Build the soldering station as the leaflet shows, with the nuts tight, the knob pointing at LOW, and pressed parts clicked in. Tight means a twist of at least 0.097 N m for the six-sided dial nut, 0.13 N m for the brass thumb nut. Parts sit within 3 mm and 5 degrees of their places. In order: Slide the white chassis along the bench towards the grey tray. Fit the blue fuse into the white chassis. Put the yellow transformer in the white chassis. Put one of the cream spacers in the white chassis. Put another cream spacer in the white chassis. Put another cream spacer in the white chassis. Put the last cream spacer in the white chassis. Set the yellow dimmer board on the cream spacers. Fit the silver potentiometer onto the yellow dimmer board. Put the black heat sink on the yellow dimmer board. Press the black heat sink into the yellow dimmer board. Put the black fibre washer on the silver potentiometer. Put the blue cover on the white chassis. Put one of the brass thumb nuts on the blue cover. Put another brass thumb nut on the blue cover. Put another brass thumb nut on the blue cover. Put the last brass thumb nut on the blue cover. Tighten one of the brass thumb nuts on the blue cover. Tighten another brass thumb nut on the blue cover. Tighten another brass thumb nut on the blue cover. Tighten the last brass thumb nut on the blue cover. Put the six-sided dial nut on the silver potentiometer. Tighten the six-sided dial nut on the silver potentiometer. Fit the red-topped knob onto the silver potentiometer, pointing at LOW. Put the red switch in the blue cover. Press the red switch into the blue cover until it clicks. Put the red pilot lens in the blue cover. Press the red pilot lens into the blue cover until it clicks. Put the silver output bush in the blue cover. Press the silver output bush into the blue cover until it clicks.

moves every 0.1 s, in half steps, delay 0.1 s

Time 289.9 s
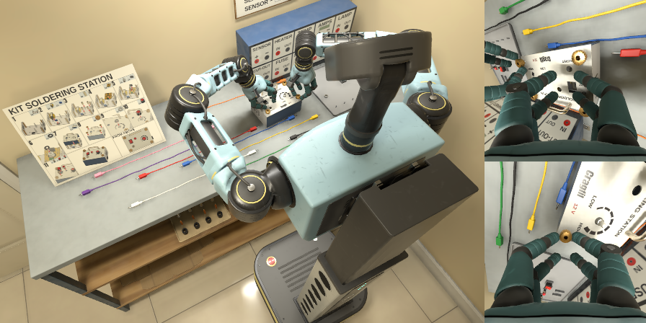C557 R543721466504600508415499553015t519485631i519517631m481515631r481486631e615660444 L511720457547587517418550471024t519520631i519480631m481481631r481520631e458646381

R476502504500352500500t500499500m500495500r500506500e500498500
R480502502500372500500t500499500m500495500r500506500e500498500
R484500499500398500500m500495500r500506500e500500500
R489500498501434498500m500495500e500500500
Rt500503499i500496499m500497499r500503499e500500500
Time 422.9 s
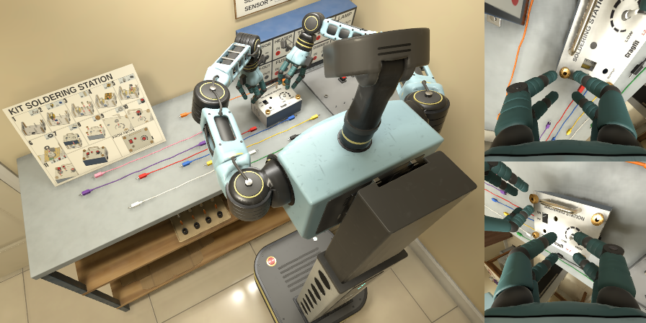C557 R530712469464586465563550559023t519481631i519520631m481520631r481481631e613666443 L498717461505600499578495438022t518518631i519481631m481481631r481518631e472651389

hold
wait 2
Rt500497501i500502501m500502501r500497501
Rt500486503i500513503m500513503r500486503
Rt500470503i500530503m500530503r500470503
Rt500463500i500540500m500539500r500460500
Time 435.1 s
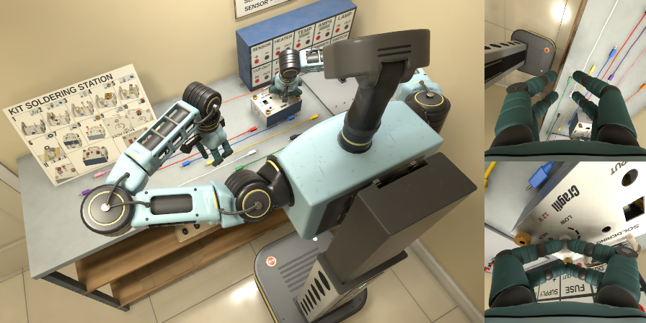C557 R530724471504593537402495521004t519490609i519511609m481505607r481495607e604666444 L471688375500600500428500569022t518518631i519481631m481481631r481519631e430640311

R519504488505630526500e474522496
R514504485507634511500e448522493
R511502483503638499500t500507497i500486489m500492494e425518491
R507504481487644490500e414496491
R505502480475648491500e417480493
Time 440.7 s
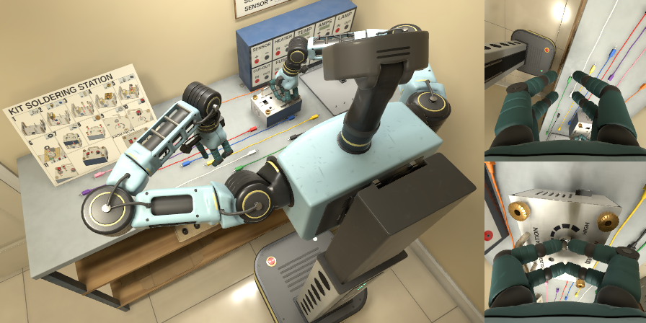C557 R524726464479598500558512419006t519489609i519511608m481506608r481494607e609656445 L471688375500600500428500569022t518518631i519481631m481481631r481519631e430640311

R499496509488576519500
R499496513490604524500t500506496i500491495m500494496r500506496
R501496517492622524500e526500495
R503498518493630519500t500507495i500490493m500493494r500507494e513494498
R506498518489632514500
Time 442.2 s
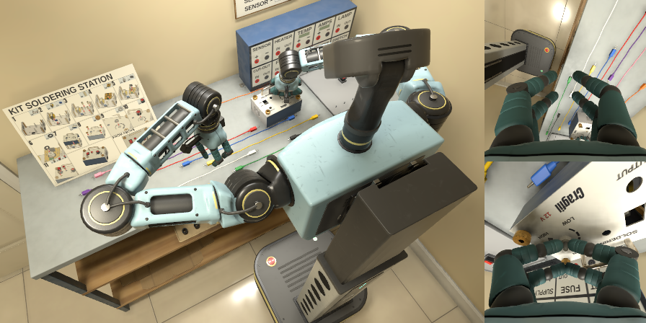C557 R529724471503592538401497515004t519490608i519511609m481505607r481495607e603658445 L471688375500600500428500569022t518518631i519481631m481481631r481519631e430640311

R519504488503628525500e478520498
R516502486505632510500i500488490
R512502484501638498500
R507502481486644492500
R504502482475646491500
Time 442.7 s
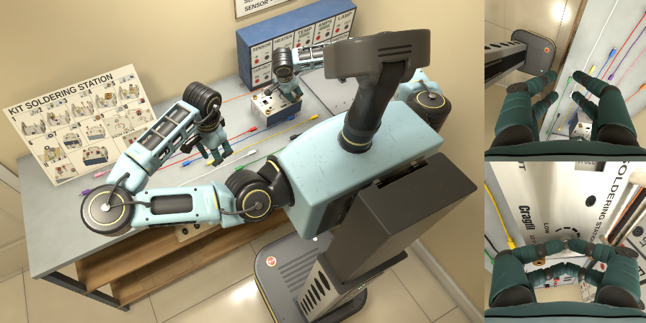C557 R533725469521594528450485585004t519491607i519511610m481505607r481495607e596662445 L471688375500600500428500569022t518518631i519481631m481481631r481519631e430640311

R501502479472646496500e440520486
R498502480478644501500
R496502481488640504500
R493504481497638508500
R490506482512638515500
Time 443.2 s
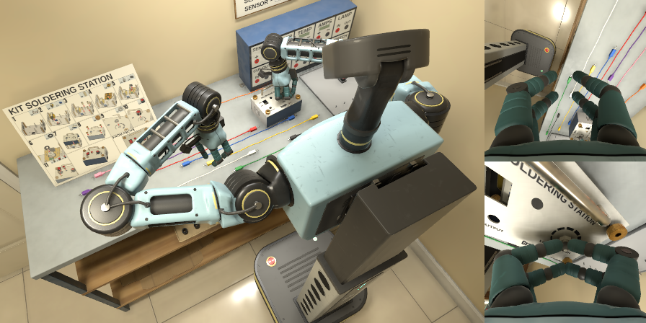C557 R533725464530594486544499590004t519490608i519511609m481505607r481495607e587666443 L470688375500600500428500569022t518518631i519481631m481481631r481519631e430640311

R489506484523634519500t500505497i500491493m500494495r500506495
R490506486529616518500t500502499i500497498m500498499r500502499e577514505
R492506490527590514500t500499500i500501500m500501500r500499500
R497502493510540506500t500496500i500503500m500503500r500497500
R504500498493488500500t500495500i500505500m500504499r500496499
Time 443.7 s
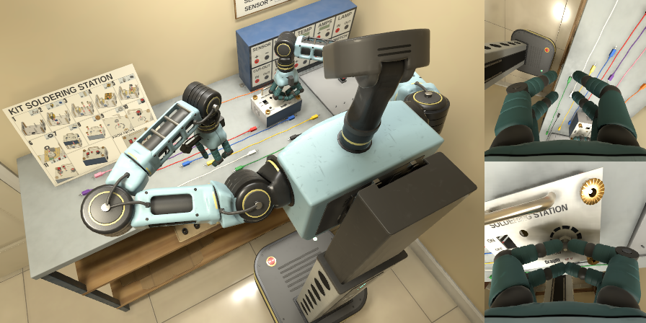C557 R530726462505599485596499527005t519490608i519511608m481506608r481494607e599670443 L471688375500600500428500569022t518518631i519481631m481481631r481519631e430640311

R510496504476436490500
R514494508467400484500t500499500i500502500m500505500r500495500
R515494510471378482500m500505501r500495501
R514494511481368486500t500500501m500504502r500496502
R513494513493364489500e457474497
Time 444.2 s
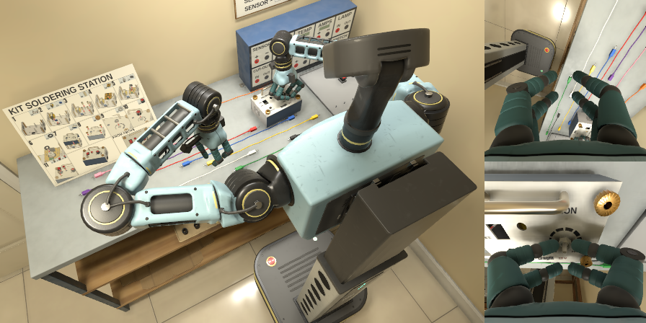C557 R531726463518596477580499560013t519485608i519515609m481512607r481488607e591669443 L471688375500600500428500569022t518518631i519481631m481481631r481519631e430640311

R509496515503362492500m500502501
R508496517518358494500r500499501
R504498519527354498500
R501498517527354505500
R498500515518358509500e573476512
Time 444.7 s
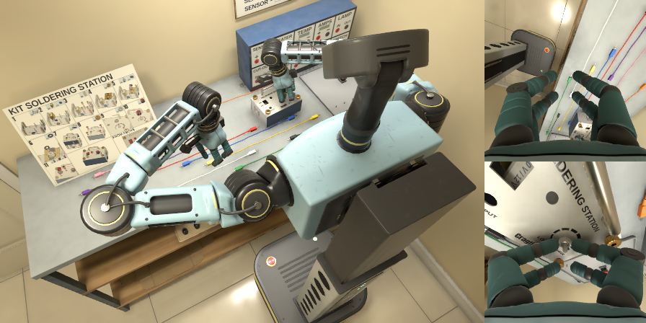C557 R533725467533594508497493600014t519485609i519515609m481515609r481485609e589664443 L470688375500600500428500569022t518518631i519481631m481481631r481519631e430640311

R494500513504362505500e567476509
R490498513496366495500
R486498510497372479500
R483496508505374470500
R483496504508374472500
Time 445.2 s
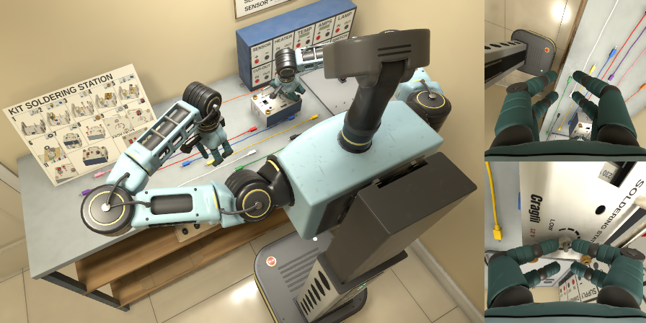C557 R531725471510593534417489555014t519485609i519515609m481515609r481485609e601660445 L471688375500600500428500569022t518518631i519481631m481481631r481519631e430640311

R483496501503370480500e535480501
R485500498490368486500e545482500
R483502497481366488500e536488499
R484502492486366492500e534496498
R485498490499366494500e538500495
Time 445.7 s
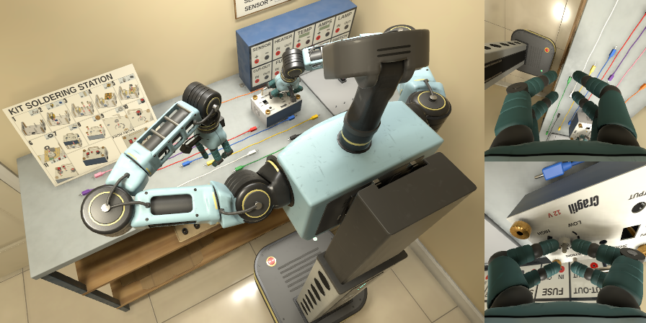C557 R527725471491594533405501470014t519485609i519515609m481515609r481485609e607657445 L471688375500600500428500569022t518518631i519481631m481481631r481519631e430640311

R488496485511368497500e538500495
R492496483518370497500e531502496
R494500480515368495500e521502497
R498500480511368490500e510500499
R501502479510366485500e492498502
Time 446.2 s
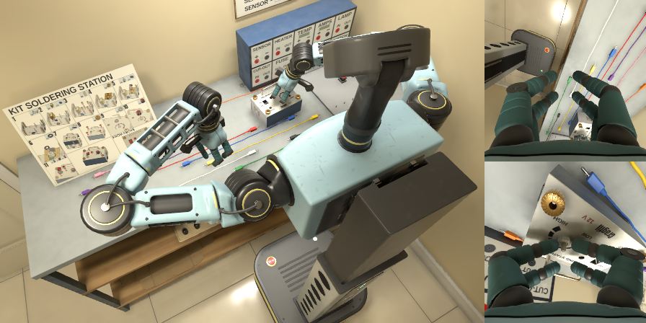C557 R524725468471594518465507407014t519485609i519515609m481515609r481485609e614657444 L471688375500600500428500569022t518518631i519481631m481481631r481519631e430640311

R501502479510368480500t500505500i500496500m500495500r500505500
R502500482511384479500
R505502484513408480500t500505500i500496500m500495500r500505500
R505502489511442486500t500499500i500501500m500495500r500505500
R504502493507468493500m500495500r500505500
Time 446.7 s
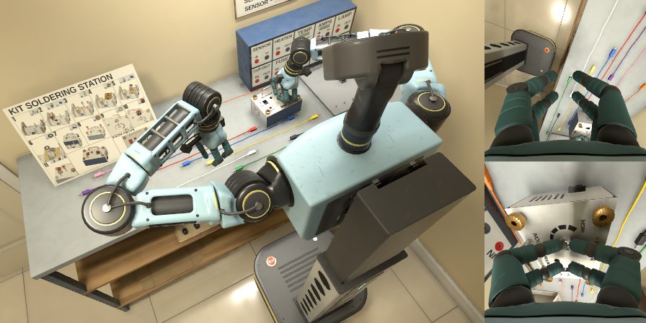C557 R524726464475597501546513412007t519489609i519512609m481511609r481490609e610656445 L471688375500600500428500569022t518518631i519481631m481481631r481519631e430640311

Rm500495500r500505500
Rt500502499i500498499m500499499r500501499
Rt500504498i500495498m500498497r500503497
hold
R501498498499504502500m500497498
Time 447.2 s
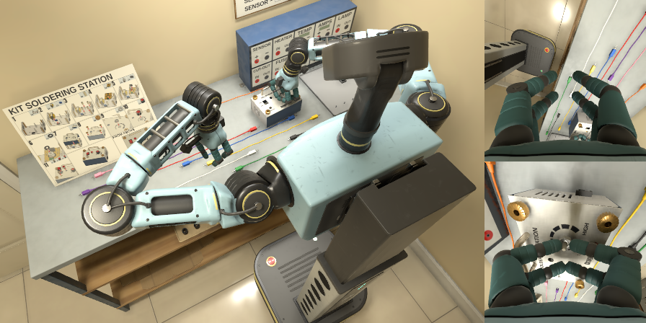C557 R524726464479598500559513420006t519489608i519512608m481507608r481494608e609656445 L471688375500600500428500569022t518518631i519481631m481481631r481519631e430641311

R499498502494522506500i500496498m500497498r500503498
R497496505489546510500t500503498m500496498
R496496510487578518500t500504498i500495498r500504497e521504497
R498496515488604523500i500494497m500495497r500505497e528496496
R499496516491622522500e524498496
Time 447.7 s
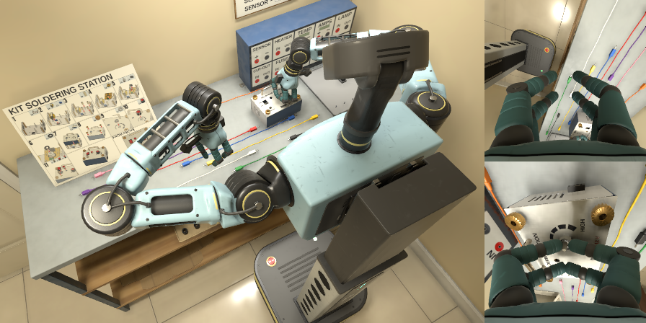C557 R524725465473596502534511407006t519489609i519511608m481506608r481494608e611657445 L471688375500600500428500569022t518518631i519481631m481481631r481519631e430640311

R501498517493630519500t500505497i500493495m500494496r500506496e513494498
R506498518489630514500
R507500516485630509500t500506496i500491494m500493495r500507495
R509500515484630507500
R512502515486632503500t500507496i500490493m500492494r500508494
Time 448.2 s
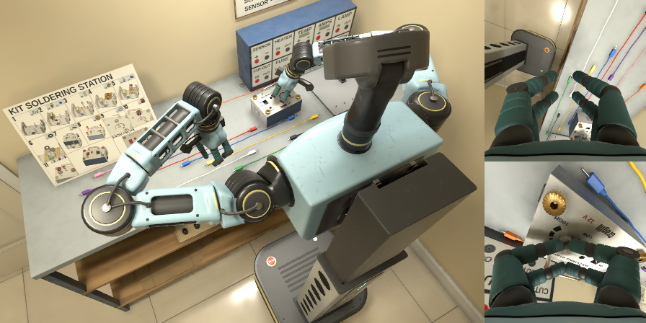C557 R524725469474594520449504414005t519490608i519511609m481506608r481495608e613656445 L471688375500600500428500569022t518518631i519481631m481481631r481519631e430640311

R515500510500634507500
R517498506514636511500t500507496i500489492r500509493e456502503
R518498502519636512500t500507495i500488491m500491493e451502503
R519498500514636511500e445506501
R520502498503632518500e462514500
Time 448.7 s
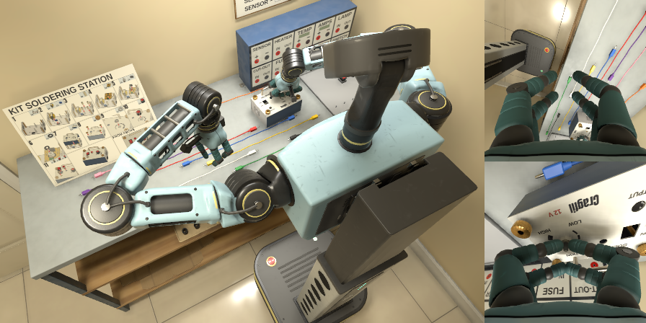C557 R528725471496593537401500488005t519490608i519511609m481505607r481495608e606656445 L471688375500600500428500569022t518518631i519481631m481481631r481519631e430640311

R519502496493628526500e479520499
R520504491498628529500e482522498
R516502489503628525500e478518498
R514502485507632511500
R512500484501638498500
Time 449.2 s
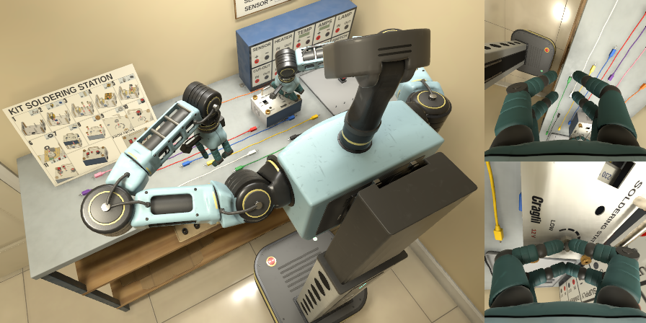C557 R532725470513594533429486569004t519491607i519512609m481505607r481495608e601659445 L471688375500600500428500569022t518518631i519481631m481481631r481519631e430640311

R509500482486644492500
R504500482473646490500t500506497i500488489
R501500479472646496500e443524486
R498502480478644501500e467520489
R496502481490640505500e493520496
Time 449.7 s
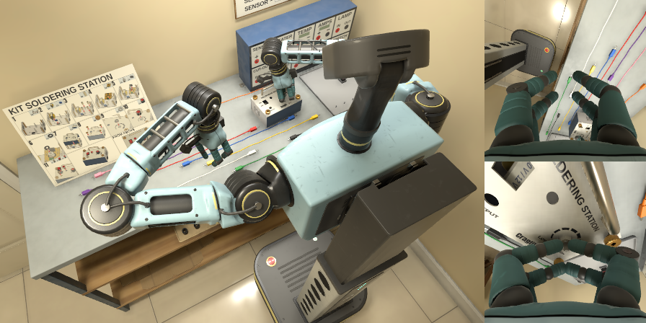C557 R533725466533594497517497598005t519490608i519511609m481505607r481495608e588664443 L470688375500600500428500569022t518518631i519481631m481481631r481519631e430640311

R493502481500638507500e521518501
R490504482512638515500
R489506484523634519500t500505497i500491494m500493495r500507495
R490506486529616518500t500502499i500497498m500498498r500502498
R492506490527590514500t500499500i500501500m500501500r500499500
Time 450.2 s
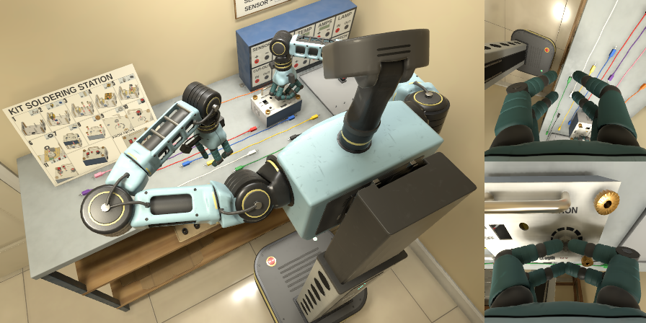C557 R530725462511597481589499545005t519490608i519511608m481506608r481495608e593668443 L471688375500600500428500569022t518518631i519481631m481481631r481519631e430640311

R497502493510540506500t500496500i500503500m500503500r500497500
R504500498493488500500t500495500i500505500m500504500r500496500
R510496504478436491500m500505499r500495499
R514494508467400484500i500501500m500506500r500494500
R515494510471378482500t500500501i500500501m500505501r500495501e420476493
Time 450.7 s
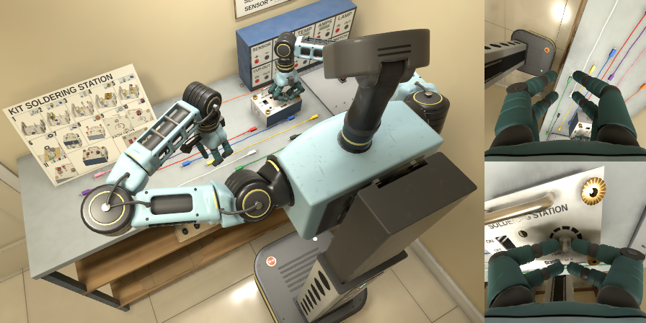C557 R530726462509598481592499538014t519485608i519515608m481511608r481490608e598670443 L471688375500600500428500569022t518518631i519481631m481481631r481519631e430640311

R514494511481368486500
R513494513493364489500r500498501
R511496516503362492500
R508496517518358494500
R506498518528354496500e538474512
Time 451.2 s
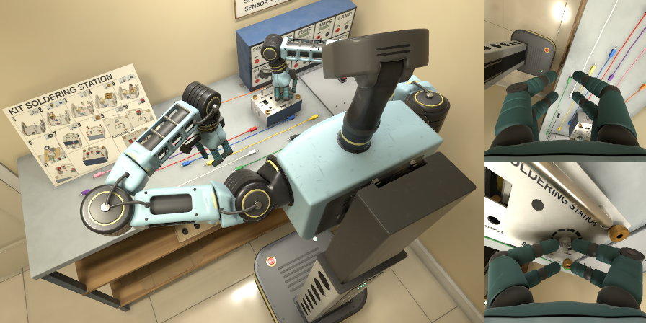C557 R533725465533594493527498596013t519485609i519515609m481515609r481485609e587666443 L470688375500600500428500569022t518518631i519481631m481481631r481519631e430640311

R501498517527354505500e564472514
R498500515518358509500e573476512
R493500515504362505500e570478508
R490498513496366495500t500499500
R486498510497372479500
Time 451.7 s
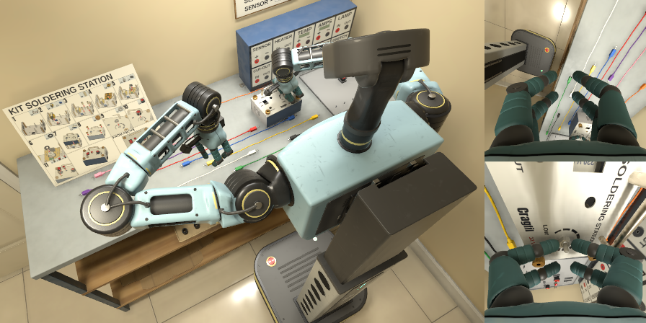C557 R532725470515594532436485575013t519486609i519515609m481515609r481485609e598661445 L471688375500600500428500569022t518518631i519481631m481481631r481519631e430640311

R484496507503374469500
R482496503508374472500e518478502
R483498501503370480500e535480501
R484500499491368488500e545486500
R485502498481366488500e536492499
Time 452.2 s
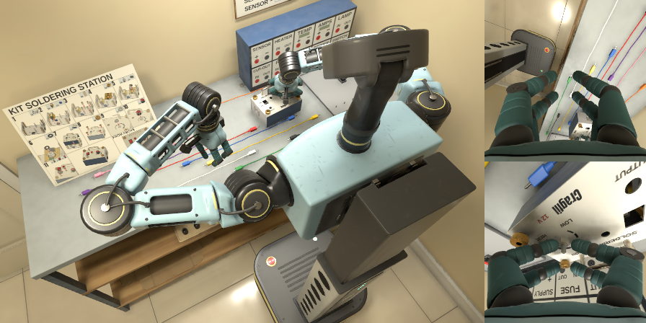C557 R528725471498592539400499497014t519485609i519515609m481515609r481485609e603657445 L470688375500600500428500569022t518518631i519481631m481481631r481519631e430640311

R485500493486366492500e534496498
R485498490499366494500
R488498485511368497500
R490498482517370496500
R494498480515368495500
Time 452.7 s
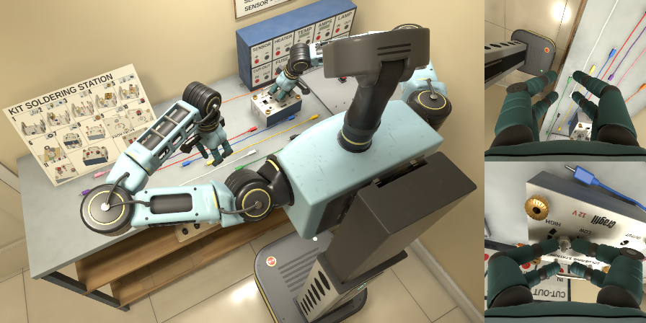C557 R524725469476594522441503419014t519485609i519515609m481515609r481485609e611656445 L471688375500600500428500569022t518518631i519481631m481481631r481519631e430640311

R497498479512368491500
R500500481510366485500e492498502
R503502480510368480500t500505500i500495500m500496501r500505500e476494504
R504502482511384479500
R505502484513408480500t500505500i500495500m500495500r500505500
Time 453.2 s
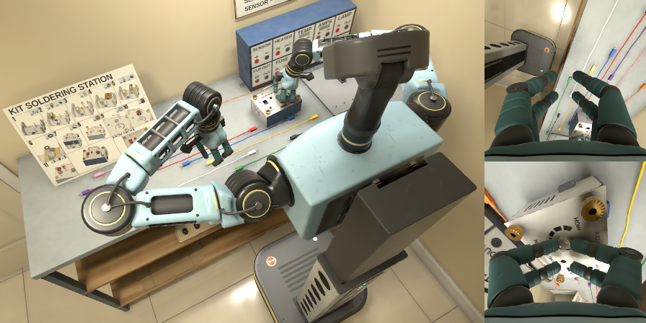C557 R524726465472596504527512404010t519487609i519513609m481513609r481487609e612656445 L471688375500600500428500569022t518518631i519481631m481481631r481519631e430640311

R505502489511442486500t500499500i500501500m500495500r500505500
R503502495507470493500m500495500r500505500
R502502497m500495500r500505500
Rt500502499i500497499m500498499r500501499
Rt500506497i500492495m500495495r500505495
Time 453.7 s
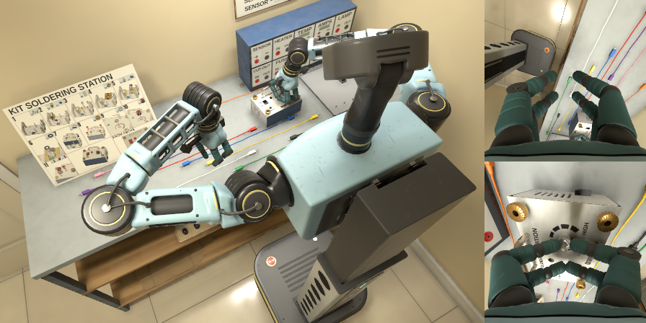C557 R524726464479598501557513419009t519487609i519513609m481507610r481494610e609656445 L471688375500600500428500569022t518518631i519481631m481481631r481519631e430640311

Rt500506496i500491494m500494494r500506494
Rt500504497i500494496m500496496r500504496
R501498498499502502500t500505497i500493496m500496497r500504497
R499498502494518506500m500495497r500505497
R499496506491540511500t500506496i500492495m500495496r500505496
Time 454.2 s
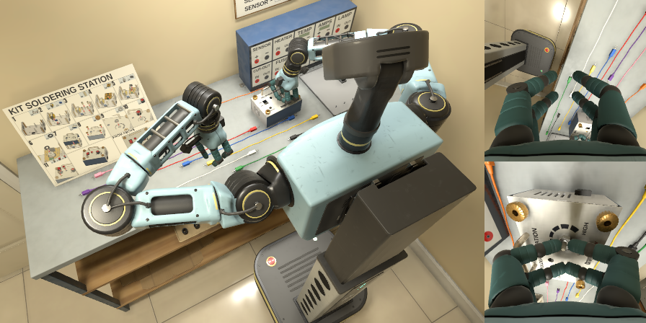C557 R524726464478598501557513419006t519489609i519511608m481506608r481494608e609656445 L471688375500600500428500569022t518518631i519481631m481481631r481519631e430640311

R498496511488570516500
R499496513489596521500i500491494m500494495r500507495
R499496516491614522500e524498496
R501496517495622520500t500507495i500490493m500493494r500507494e515492498
R504498517490622515500e500492500
